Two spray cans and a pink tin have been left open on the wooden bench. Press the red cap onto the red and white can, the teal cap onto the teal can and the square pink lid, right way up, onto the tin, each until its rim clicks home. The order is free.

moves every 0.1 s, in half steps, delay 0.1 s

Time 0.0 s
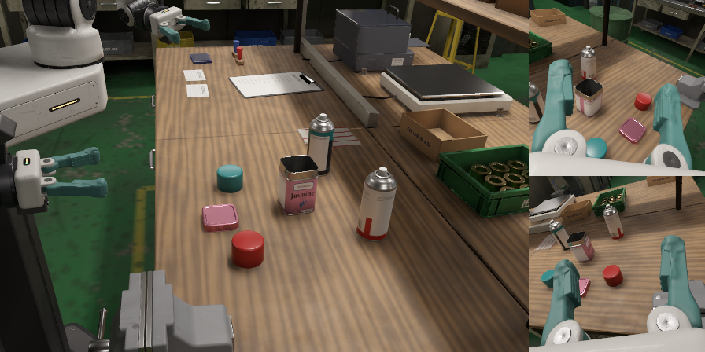C531 R447583387592507538538501408072e325568344 L463566507576507435435514425072e414490512

hold
L502502499494498507500
L506508500483494517500e518500497
L513514501466490535500
L518518502452486549500
L522522502440480560500
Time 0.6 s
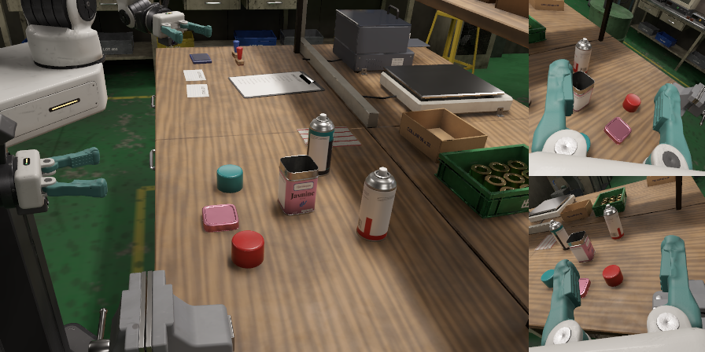C531 R447583387592507538538501408072e325569344 L465569507577509437438491422072e417490512

R499498498 L524526501426474570500
L527530502419470573500
L529532504417466573500
L529532504416464571500
L529530504413462568500e513502499
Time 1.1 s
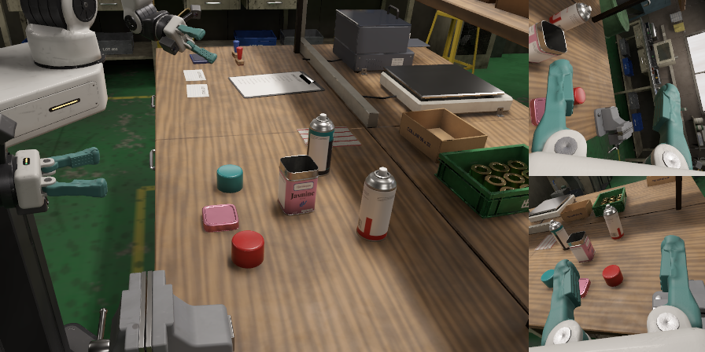C531 R447583387592507538538501408072e325568344 L472576508583519448485417446072e422491512

L527530502413460564500e509504501
L527532502415458563500e513502499
L527532504413456562500e516502498
L527532504411452558500e516504498
L527530504412450556500e516504496
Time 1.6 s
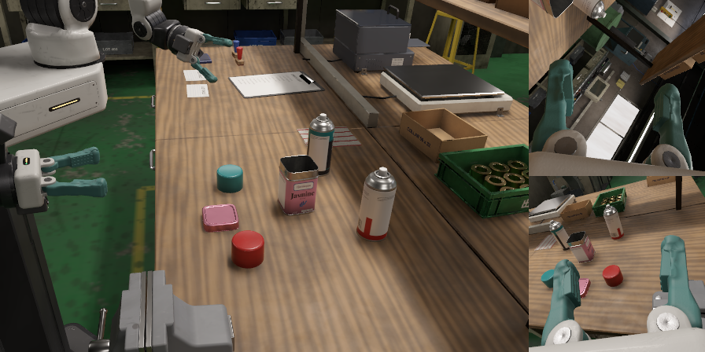C531 R447583387592507538538501408072e325568344 L479584509586531459542413524072e426492512

L527530502413448553500e516504496
L527532502411444552500e515506500
L527534502409442548500
L524534501411440546500
L522536500414438542500
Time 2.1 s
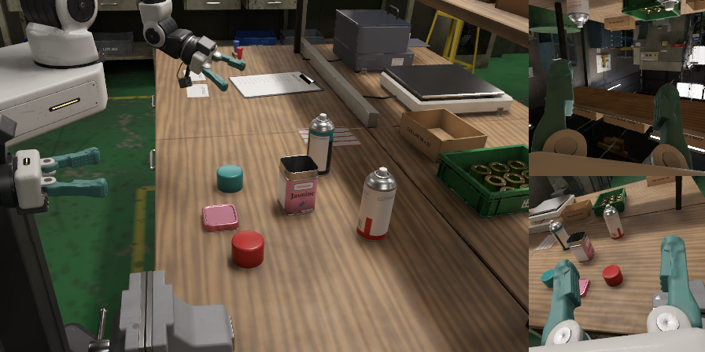C531 R447583387592507538538501408072e325568344 L486593510586542472539482590072e430494512

L518536497413436541500
L516536496414434538500
L510540494413430536500e506516515
L508540493416428533500
L503540490417426528500
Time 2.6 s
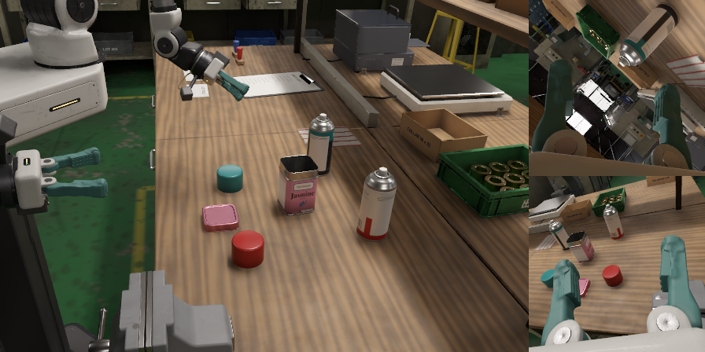C531 R447583387592507538538501408072e325568344 L491603509583554484477557579072e433498514

L500538489418424526500
L497540488420422525500
L495538487421422522500
L492538486422418520500
L490538485425416517500
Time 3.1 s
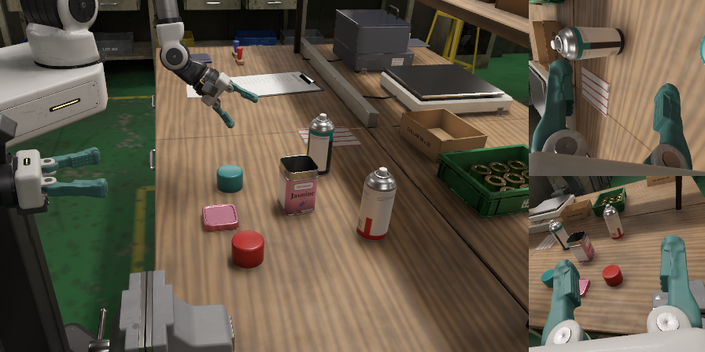C531 R447583387592507538538501408072e325568344 L491614506576565496435576493072e435504520

L490538485426414514500
L490538485428412513500
L490538485432412512500
L490538485435414510500
L490536485443418507500
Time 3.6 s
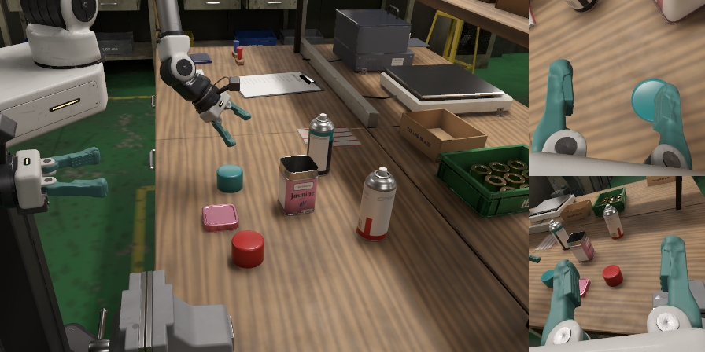C531 R447583387592507538538501408072e325568344 L489624502567574507468537413072e435514527

L490536485453424506500
L490534485464436506500
L490530487474450506500
L492524490483466507500
L494516491489478504500
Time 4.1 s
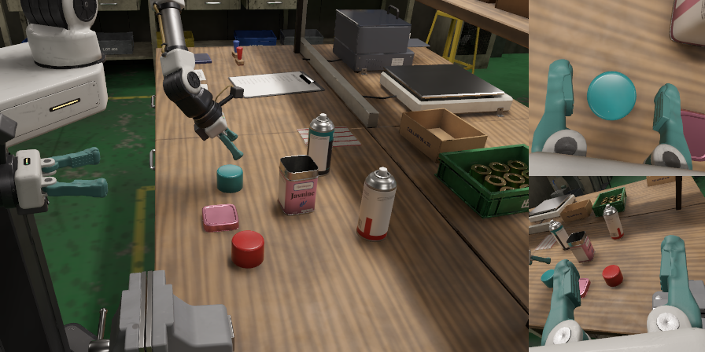C531 R447583387592507538538501408072e325568344 L487633499556581515522503403072e435528533

L496510495494488502500
hold
hold
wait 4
L500496500
hold
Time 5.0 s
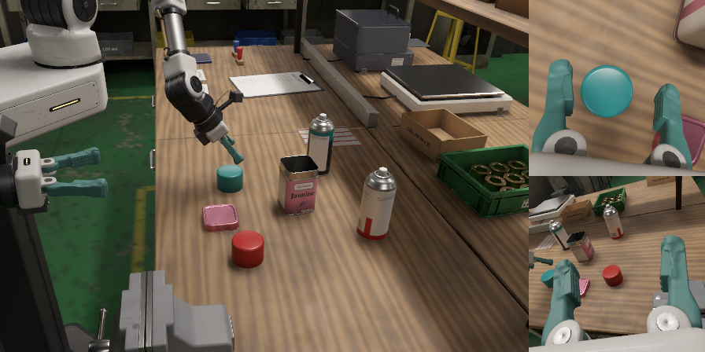C531 R447583387592507538538501408072e325568344 L486635498554583516530500404072e436531534

hold
hold
L490520497
L483540496
L483554496
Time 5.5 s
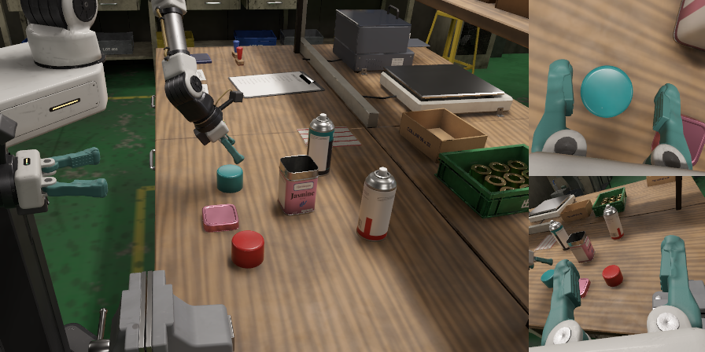C531 R447583387592507538538501408072e325568344 L486636498554583516530500404072e436532534

L488556496
L493548498
L497536497
L497518499
hold
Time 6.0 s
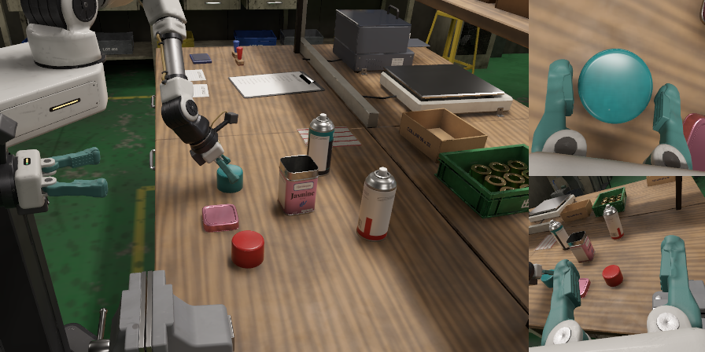C531 R447583387592507538538501408072e325568344 L483649497554583516529500404072e437545535

hold
L500498500501500502484
hold
hold
hold
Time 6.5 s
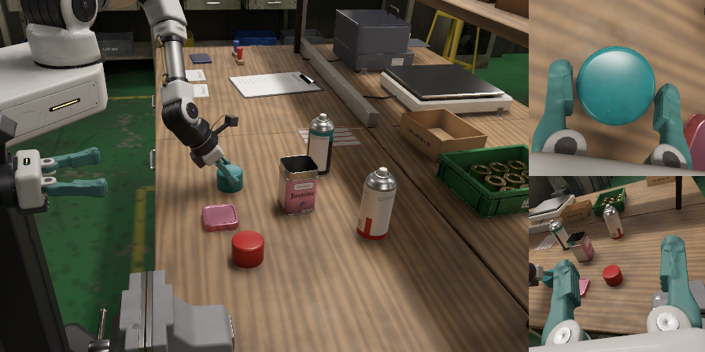C531 R447583387592507538538501408072e325568344 L483650497553583517529500404072e437546535

hold
hold
L499494498
L499478498
L500458500
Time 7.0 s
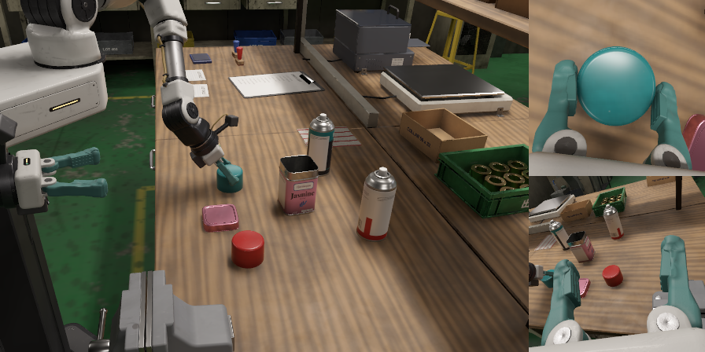C531 R447583387592507538538501408072e325568344 L483649497553583517529500404065e437545535

L506430504499498498500
L518410508
L536406514500498500500
L553414520
L572430525
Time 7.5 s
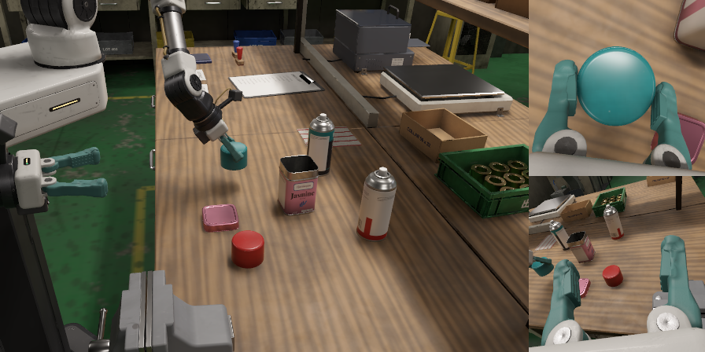C531 R447583387592507538538501408072e325568344 L487632499553583517531500405065e435528533

L583442532
L591450535
L591452535500498500500
L591450535
L589450534
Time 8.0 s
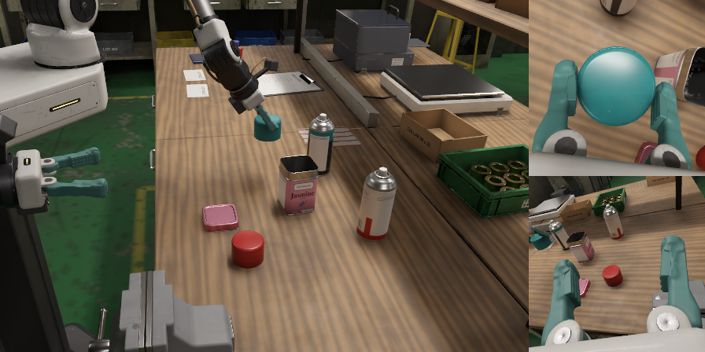C531 R447583387592507538538501408072e325568344 L508617507553583517531500405065e439513524

L589450534e531478458
L590450533e533488459
L589452534502498499500e531500471
L583458532
L560484526500498500500
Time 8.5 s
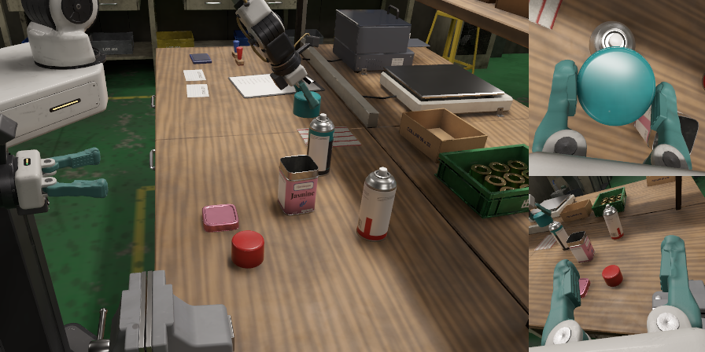C531 R447583387592507538538501408072e325568344 L531605516553583518532500405065e448508513

L533512517
L512518508
hold
hold
hold
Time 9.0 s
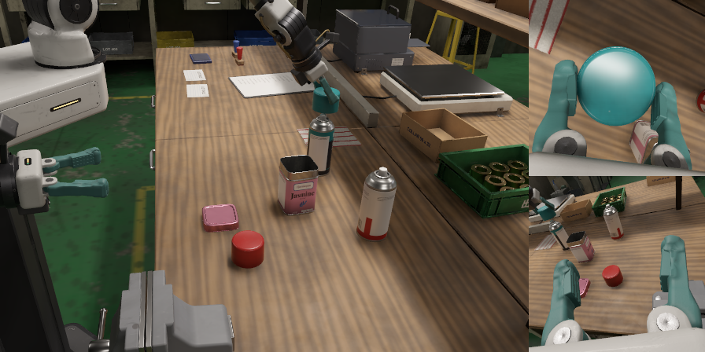C531 R447583387592507538538501408072e325568344 L541605519553583518532500405065e452513514

hold
hold
hold
L496498500
hold
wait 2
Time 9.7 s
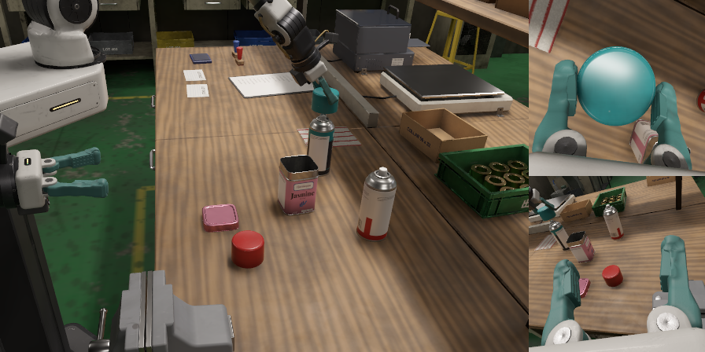C531 R447583387592507538538501408072e325568344 L540605519552583518532500405065e452513514

L496514501
L494532502
L496544501
L496546501
L497540499
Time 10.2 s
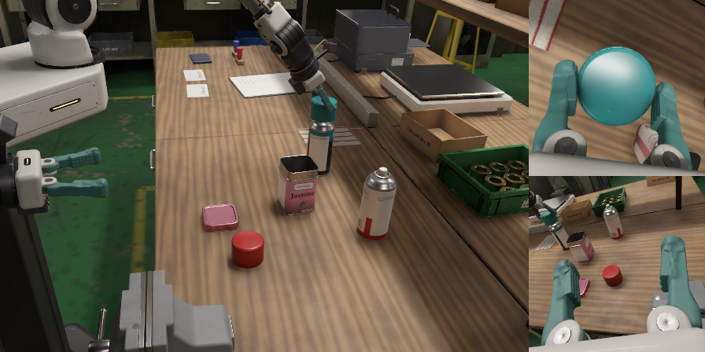C531 R447583387592507538538501408072e325568344 L540612520552583518533500405065e454516514

L497528499
L497520499
L496520500
L496528500
L496534501
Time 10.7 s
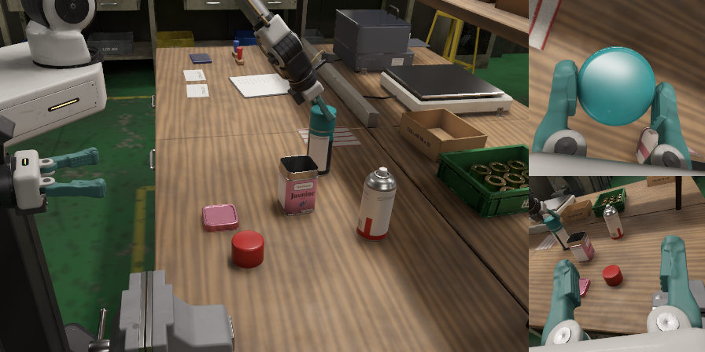C531 R447583386592507538538501408072e325568344 L540617520553582519532500405065e456520514

hold
hold
hold
L498516501
L497504499
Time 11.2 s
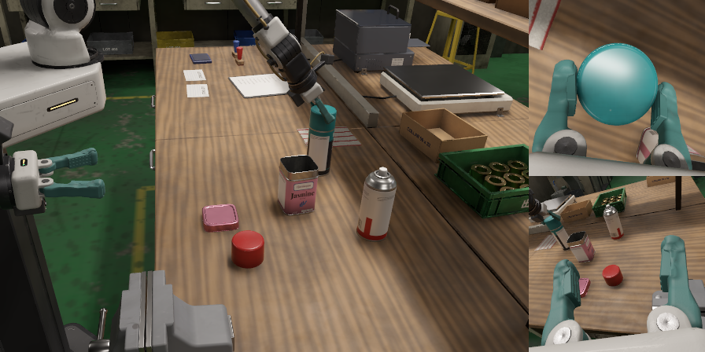C531 R446583386592507538538501408072e325568344 L540618519554582519532501405065e456521514

L497494499
L497484499
L497482499
hold
hold
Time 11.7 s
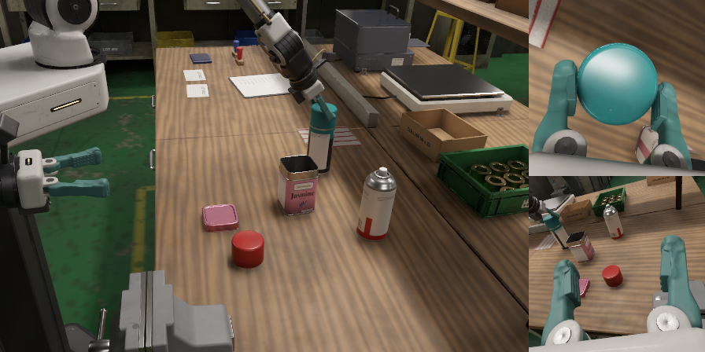C531 R447583387592507538538501408072e325568344 L540616519552583518532500405065e456519514

hold
hold
L496502500
L496508500
L496508500
L497502499499500498510
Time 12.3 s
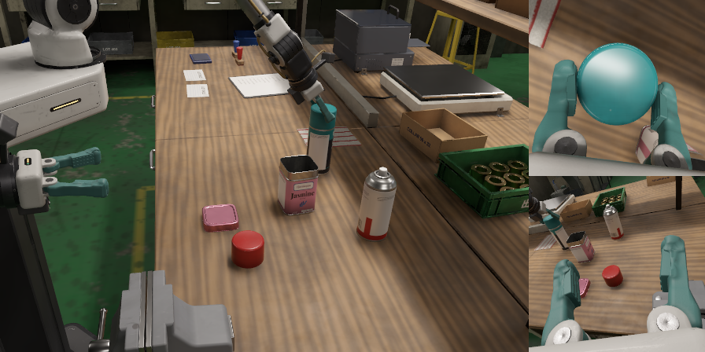C531 R447583387592507538538501408072e325568344 L539617519552583518532500405065e456519514

hold
hold
L498500501
L496496501
L491478499
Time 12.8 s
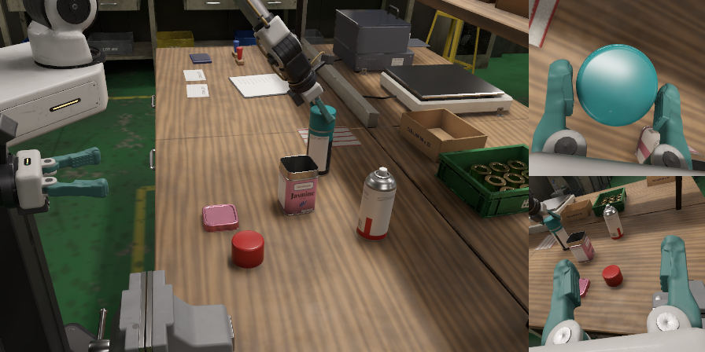C531 R447583387592507538538501408072e325568344 L539618519553583518532500405072e456520514

L484456493
L478438483500508500500
L471434469500516500500
L462464442500522500500
L451504418500524500500e484484502
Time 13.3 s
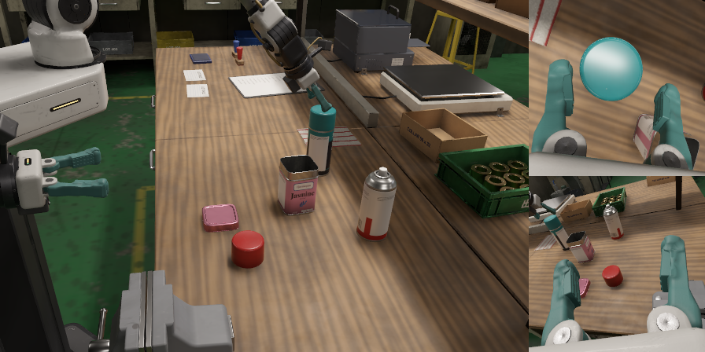C531 R447583387592507538538501408072e325568344 L536607516554583515528500404072e451510512

L447530403500524500500
L447534403499524498500
L449534402499524498500
L447532403499524498500
L447532403499524498500
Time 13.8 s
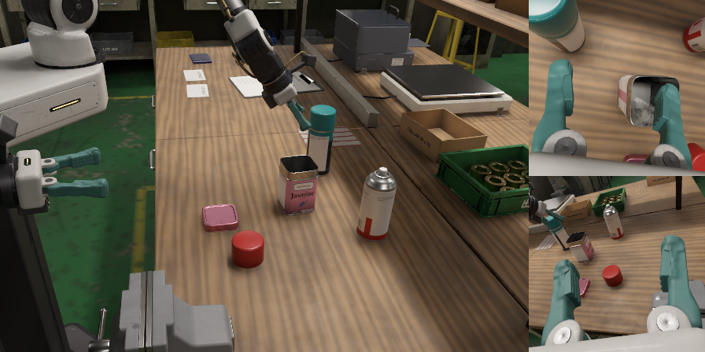C531 R447583387592507538538501408072e325568344 L524613494557582504507500400072e448511516

L447532403497526499500
L448532405497526499500
L448532405500524500500
L446532405500524500500
L445532403499524498500
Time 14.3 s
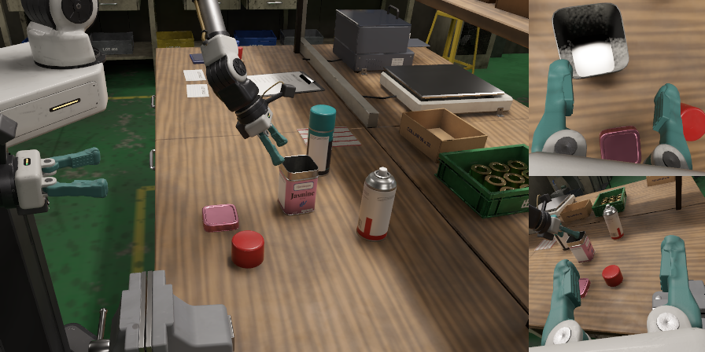C531 R447583387592507538538501408072e325568344 L511621469557582492486500401072e453521518

L446532405499524498500
L446532405499524498500
L450530410500524500500
L452528416500522500500
L460522430500518500500
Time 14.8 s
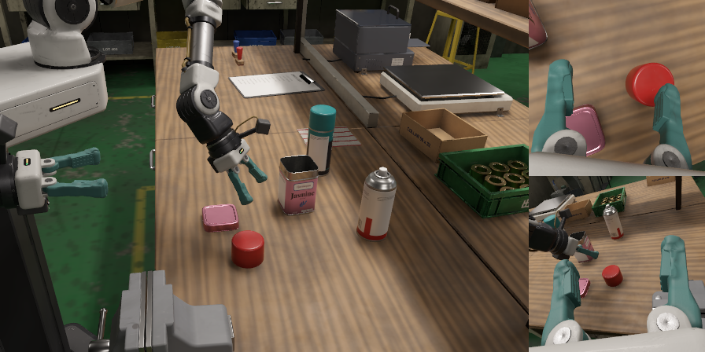C531 R447583387592507538538501408072e325568344 L498630445555581480465500406072e463534512

L467518442497514499500
L481510467497508499500
L491502488500504500500
L496498501
hold
